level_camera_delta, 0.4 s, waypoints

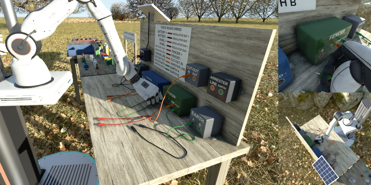R 102 492 927, 28 91 31, 74 0 -67, 0, tips 25 53 154, 26 78 156, 9 63 91, -14 60 81, -31 59 74. Base. Camera 495, 0 42 91, 100 0 0

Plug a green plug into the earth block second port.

R479444474499509505500t501512494i502489494m500501496r499502497l500501497 B500500500
